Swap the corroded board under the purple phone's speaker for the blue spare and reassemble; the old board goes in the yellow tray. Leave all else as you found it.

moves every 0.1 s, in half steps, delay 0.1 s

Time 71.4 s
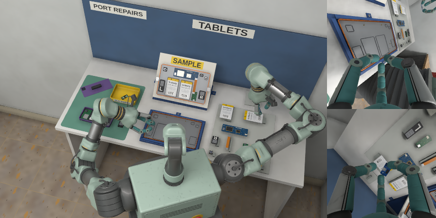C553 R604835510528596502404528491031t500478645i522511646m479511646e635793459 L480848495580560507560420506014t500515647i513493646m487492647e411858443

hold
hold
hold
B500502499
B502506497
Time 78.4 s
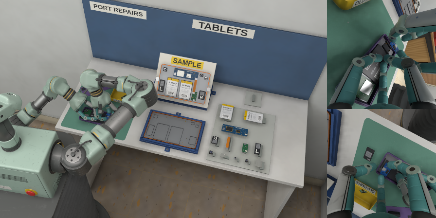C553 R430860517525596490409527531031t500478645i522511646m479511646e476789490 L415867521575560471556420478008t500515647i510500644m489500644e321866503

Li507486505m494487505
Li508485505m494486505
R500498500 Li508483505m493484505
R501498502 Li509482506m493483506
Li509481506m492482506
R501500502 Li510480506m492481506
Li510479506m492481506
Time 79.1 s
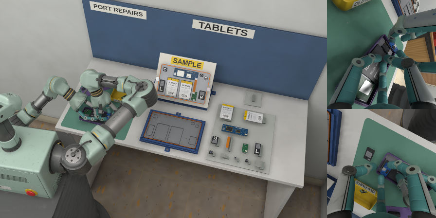C553 R431860517525596491409527531031t500478645i522511646m479511646e476789490 L416867521575559471555420478009t500515647i510497645m489498645e321866503

Li510479505m492480505
Li511478505m492479505
Li511478505m491478505
R502504499 Li511477506m491478506
R505514497500502500500 Li512477506m490477506
R507522496
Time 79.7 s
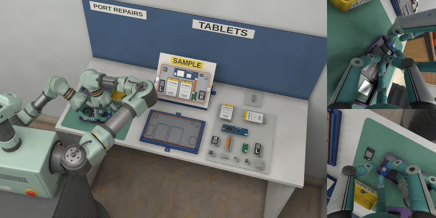C553 R431860517525596491409527531031t500478645i522511646m479511646e477789490 L416866521575559471555419478010t500515647i511495645m489495645e322866503

R505524497 Li512477506m490477506
R502520499 Li513476506m489476506
R500516500
R500512500 Li514476506
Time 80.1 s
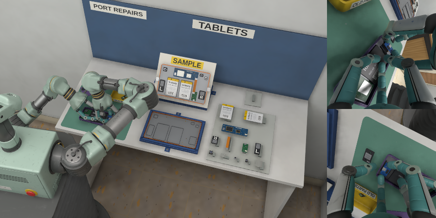C553 R432864517525596490409527532031t500478645i522511646m479511646e477792490 L416866521575559471555419478010t500515647i511494646m489495646e322866503

R500508500 Lm488476505
R500506500 Lm488475505
R500506500 Li515475506
R500506500 Lm487475505
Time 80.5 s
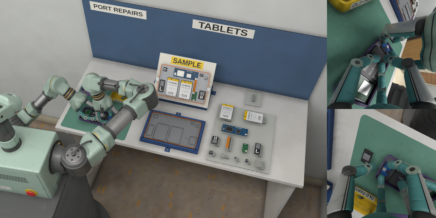C553 R432866517525596490409527532031t500478645i522511646m479511646e477793490 L416866521575559471555419478010t500515647i511494646m489494646e322866503

Li516475506m487474505
hold
Li517475506m486474506
hold
Lm486474505
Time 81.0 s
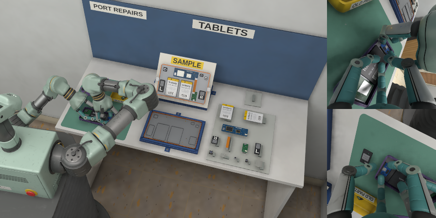C553 R432867517525596490409527532031t500478645i522511646m479511646e477794490 L416866521575559471554419478011t500515647i511493646m489494646e322866503

Li518475506m485474505
Rt500498501i497500500m502500500 Lm485473505
Rt500494501i501502500m498502500
Rt500492502i504503501m495504501 Li519475506
Ri504503501m495504501
Ri504503501 Li520475506m484473505
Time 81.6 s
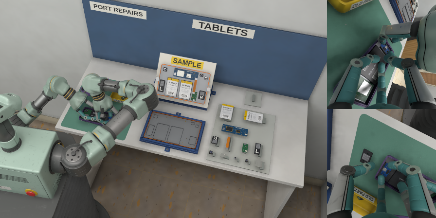C553 R432867517525596490409527532038t500472646i524513646m478512646e477794490 L416866521575559471554419478011t500515647i511493646m489493646e322866503

Ri502501500m495503501
Rm495504501 Li520475506
Rm494504501
Lm484473506
Rm494504501
Rm493504502 Li520475506m483473506
R500498500
R500494500m492505502
R500488500
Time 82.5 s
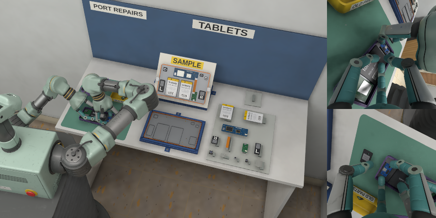C553 R432866517525596491409527532043t500470647i526515646m476514646e477794490 L416866521576559471554419477013t500515647i512492646m488493646e322866503

R498480501
R498472501
R498464501
R502462499m502498500 Li520476506m483473505
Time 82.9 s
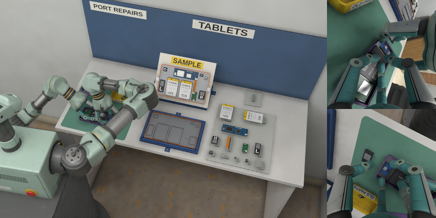C553 R432863517525596491409527532048t500470647i527515646m469519647e477791490 L416866521575559471554419478013t500515647i512492646m488493647e322866503

R519462493499496498500m504497499
R541466487499494498500m505497499
R563478481501490497500
R574492479502488499500
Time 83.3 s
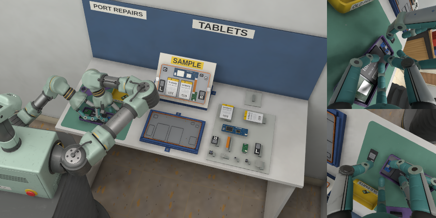C553 R435857516526596491409527530045t500470647i527515646m473516647e481787486 L416866521576559471554419478013t500515647i513492647m488493647e322866503

R569506479502488499500
R555514483500490500500
R535516488
R517514494 Li519476506m482473505
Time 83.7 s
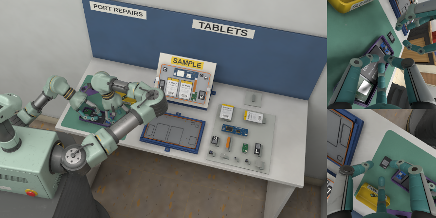C553 R446858512526596493407527524044t500470647i527515646m474515647e488790478 L416866521575559471554419478013t500515647i513492647m488493647e322866503

R506508499
hold
hold
hold
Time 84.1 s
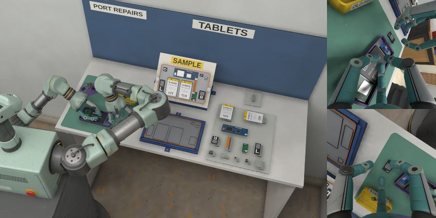C553 R448860512527596493407527524044t500470647i527515646m474515647e489791477 L416866521576559471554419478014t500515647i513492647m487493647e322866503

Li519477506
hold
R498500501
R497500502
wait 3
R499508498e499516503
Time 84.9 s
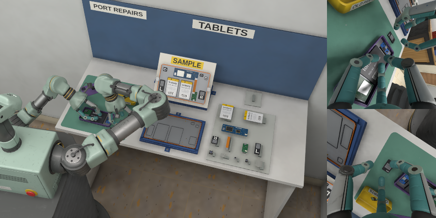C553 R448860512527596493407527524044t500470647i527515646m474515647e489791478 L416866521576559471554419478014t500515647i513492647m487493647e322866503

R499518498
R499528498 Li518478506
R498530501
R498528501
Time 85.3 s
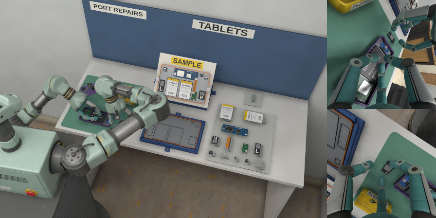C553 R448864512527596493407528524044t500470647i527515646m474515647e489794478 L416866521576559471554419478014t500515647i513492647m487493647e322866503

R498522501
R500514500
R500508500t500505500i496498500m503498500
R500504500t500506500m504497500 Li517478506
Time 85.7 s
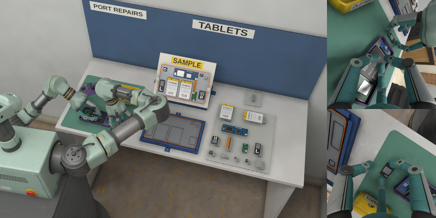C553 R448867512527596493407528524043t500471647i526515646m474515647e489797478 L416866521576559471554419478014t500515647i513492647m487493647e322866503

R498504501t500506500i496498500m504497500
Rt500504500i496498500m504497500
Ri496498500m505498500
Rt500503499i495499499m505499499
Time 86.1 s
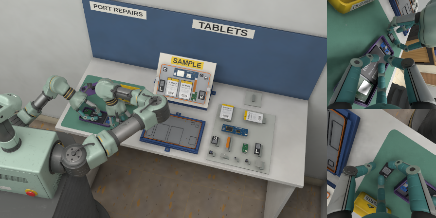C553 R447868512527596493407527524034t500478647i524512647m477511647e489797478 L416866521576559471554419478014t500515647i513492647m487493647e322866503

Rt500505498i492497497m508497497
Rt500505498
Ri492498497 Lm483473506
hold
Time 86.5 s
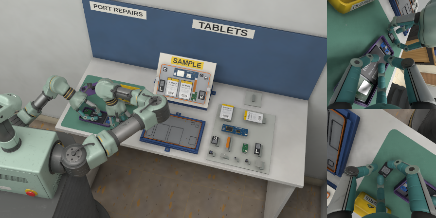C553 R447868512527596493407527524029t500483645i523510646m477510647e489797478 L416866521576559471554419478014t500515647i513492647m487493647e322866503

Li516479505m484473505
R500496500
R500490500
R500482500
R499472498
R499460498 Li515479505
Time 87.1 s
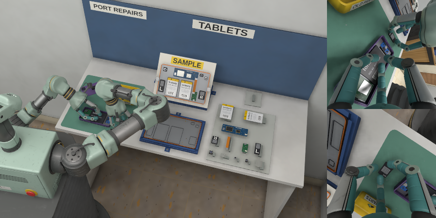C553 R448866512527596493407527524029t500483645i523510646m477509647e489795478 L416866521575559471554419478014t500515647i513492647m487493647e322866503

R499452498
R500460500
hold
R498492501
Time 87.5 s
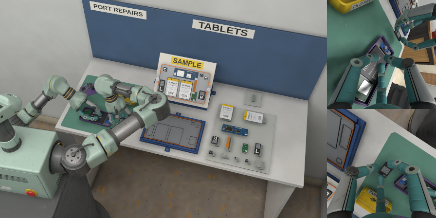C553 R448860512527596493407527524029t500483645i523510646m477509647e489791477 L416866521575559471554419478014t500515647i513492647m487493647e322866503

hold
Li514480505
hold
R496494500
R488486503 Li514480504
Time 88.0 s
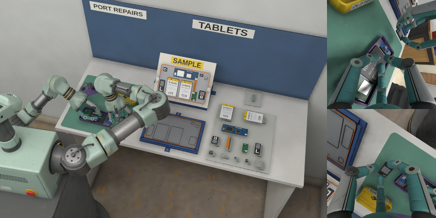C553 R447859512527596493407527524029t500483645i523510646m477509647e489791477 L416866521575559471554419478014t500515647i513492647m487493647e322866503

R472480508
R453478515
R439486518
R432494520 L497528499i513480505m484473505
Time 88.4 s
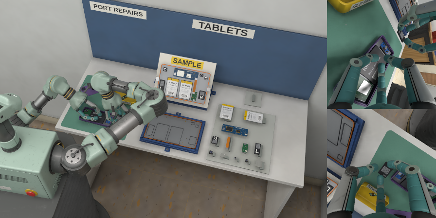C553 R441856514527596493407528524029t500483645i523510646m477509647e485787482 L416866521575559471555419478014t500515647i514492647m487493647e322866503

R438504517
R450510514 Li512480505
R464514510
R480514505 Li512480504
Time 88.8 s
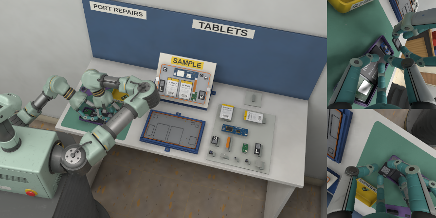C553 R432858516527596493407528524029t500483645i523510646m477509647e478787489 L416866521575559471554419477014t500515647i514493647m487493647e322866503

R489510502
Li511480504
hold
hold
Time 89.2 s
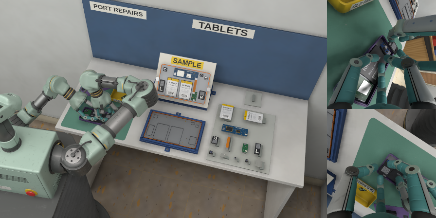C553 R431859517527596493407528524029t500483645i523510646m477509647e477788490 L416866521575559471554419477014t500515647i514492647m487493647e322866503

R500508500500498500500 Lm484473504
R500516500e504526502 Li510480504
R500524500e502528503
R500524500500498500500e502528503
R499520498 Lm485473505
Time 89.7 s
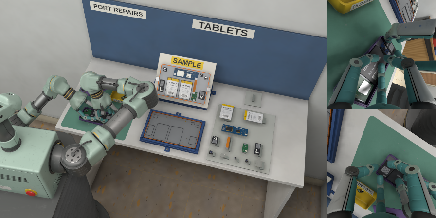C553 R431862517527596493407528523029t500483645i523510646m477509647e477791490 L416866521576559471555419477014t500515647i513492647m487493646e322866503

R499516498 Li510481505
R499510498
R500508500
R500510500
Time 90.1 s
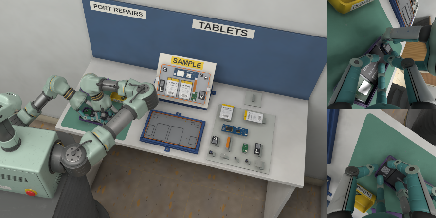C553 R431865516527596494406527522029t500483645i523510646m477509647e477793490 L416866521576559471555419477014t500515647i513493647m487493646e322865503

R500514500 Lm485473506
R500520500
R500528500 Li509481505
R502534499 Li509481504m485473505
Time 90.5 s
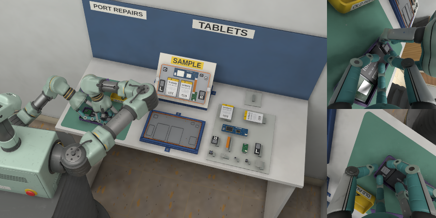C553 R431866517526596494406527522028t500483645i524507645m477507645e477794491 L416866521576559471554419477014t500515647i514493647m487493647e322865503

R503538498
Li508481504
R507532496
hold
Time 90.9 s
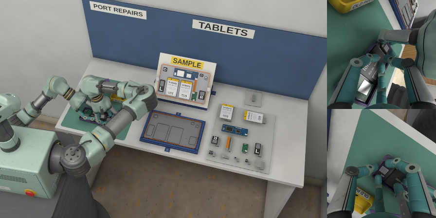C553 R430867517526596495406526522027t500483645i524503643m477503643e477796491 L416866521576559471554419477013t500514647i514493647m487493647e322866503

Lm485472505
hold
Li507481503
R509516495
R509504495
R509494495
R507488496
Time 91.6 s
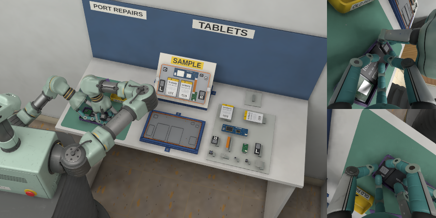C553 R431867517526596494406527522028t500483645i524506645m477506645e477795491 L416866521576559471554419478014t500515647i513493647m487493647e322865503

R505484497 Li506481503
R502484496
R499486498 Lm486472505
hold
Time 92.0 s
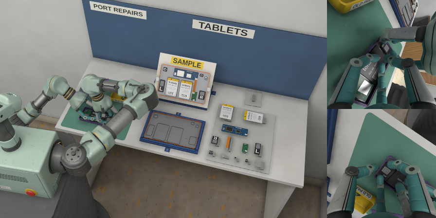C553 R432865516527596493406528522029t500483645i523511646m476510647e477793490 L416866521575559471555419478014t500515647i513493647m487493647e322865503

hold
Rt500495502i501501502m500502501
hold
Rm497502502 Li505481503
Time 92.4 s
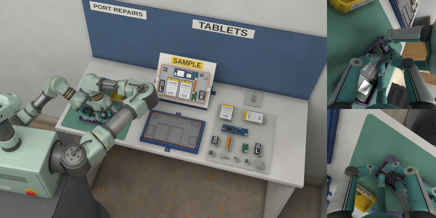C553 R431864516527596494406528522025t500479646i518510646m482510646e477792490 L416866521575559471555419478014t500515647i513493647m487493647e322865503

Rt500490500i508505501m491505501
Rt500490500i509505500m491505500
R500500500
Rm496502500
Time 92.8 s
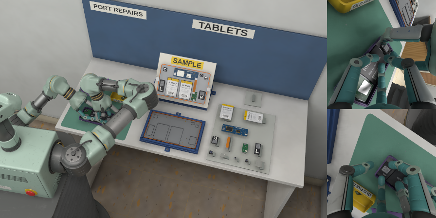C553 R431864516527596494406528522044t500469647i526515647m474515646e477792490 L416866521575559471555419478014t500515647i513493647m487493647e322865503

hold
Li504482503m486471505
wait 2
L497522499
L497512499
L497502499m487471505e505502501
L496492498i504483503
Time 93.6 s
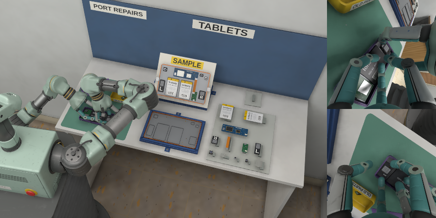C553 R431864517527596494406527522047t500469647i528516647m473516646e477792490 L416865521575559471555419478015t500515647i513491647m487491648e322865503

R499494498t500497500i502502500m497502500 L496484498m488474504
R497486499 L495480499i503488502m489478503
R497478499m498501500 L492474498i501491501m492480502
R496470498 L486468499i500496500m493487501
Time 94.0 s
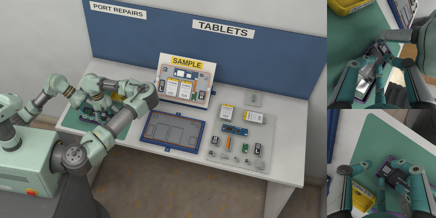C553 R432864517527596494406527522052t500466647i529517647m470517646e477791490 L416862521575560471556420478030t500515647i515478649m482479651e323864505

R498464497 L469462500i499509499m496493500
R498460497 L448460503i498515498m500501499
R494462509500496500500t500505500i496497500m504498500 L427464507i497513498m507517497e450492514
R486470532500488504500 L414472508i498509498m509520496e439498507
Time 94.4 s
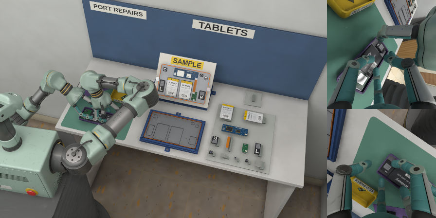C553 R431858517527596494406527522053t500466647i529517647m470517646e477787489 L411857522574560471556420478030t500515647i514486648m479472651e318862507

R475480559500478507500t500505500i496497500m504498500 L407482509500498500500t500509500i507500499m501512497
R467488585498468513500t500505500i496497500m504498500 L407488509t500517500i515494499m490501498
R462492600498460515500i496498500m504498500e463544536 L412494509t500517500i515492500m487496499
R459494611499456517500t500501500i498499500m501499500e457552540 L423498507
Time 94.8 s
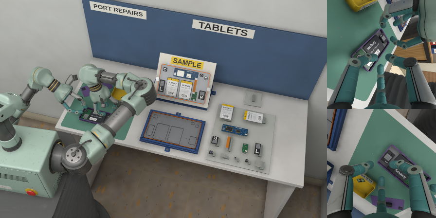C553 R428855527523597496403523510040t500473647i524514647m475515646e473789493 L396854524575560472556420479035t500526647i521487647m479486647e306862508

R457498615499454517500t500501500i498499500m502499500e449556543 L438504505
R456500617499454517500i499500500m501499500e436560548 L455506504
R457502615499454517500 L472508500500500500500
R459504614499456517500
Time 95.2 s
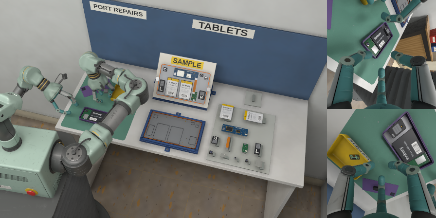C553 R420855546514599499402513484036t500474647i522513647m477513646e463798501 L386855525575560472556420479050t500533647i528483647m472484647e299862506

R463508604500460516500
R465510593502464515500
R471512576501470513500
R476514561501476509500
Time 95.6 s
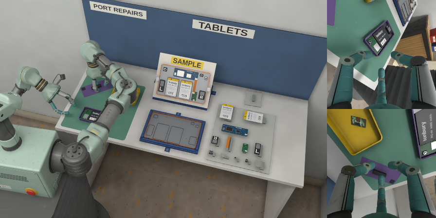C553 R414856563504600500407504463036t500474647i522513647m477513646e451805507 L385855525575560472556420479050t500533647i529483647m471484647e298863506

R484514543501482506500
R489514525
R496510512
R499504503
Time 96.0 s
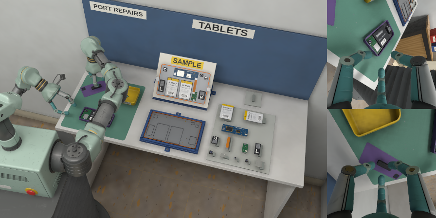C553 R411859571501600500411500454036t500474647i522513647m477513646e444807509 L385855525575560472556420479050t500533647i529483647m471484647e298863506

hold
hold
R501498497500498500500
hold
R501504497500500500500
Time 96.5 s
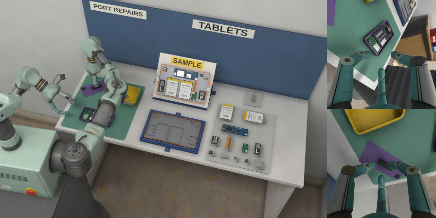C553 R411860571501600500412500453036t500474647i522513647m477513646e444808509 L385855525575560472556420479050t500533647i529483647m471484647e298863506

R501516497501504502500
R502528496501506502500
R502534496
R501530497
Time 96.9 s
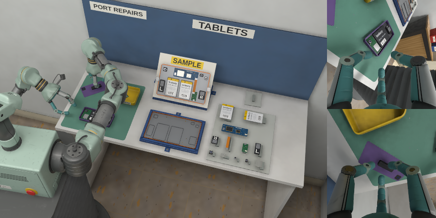C553 R411863571500600500411500455036t500474647i522513647m477513646e444810509 L385855525575560472556420479050t500533647i529483647m471484647e298863506

R501522497
R501516497t500505500i496497500m504498500
R500510496
Rt500505500i496497500m504498500
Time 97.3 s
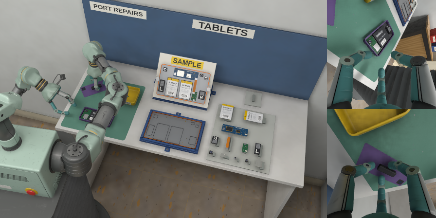C553 R411867571500600500411500455032t500477647i521512647m479512646e444812508 L385855525575560472556420479050t500533647i529483647m471484647e298863506

Rt500505500i496498500m504498500
R501498497t500505500i496498500m504498500
Rt500505500i496498500m504497500
Rt500505500i496497500m504497500
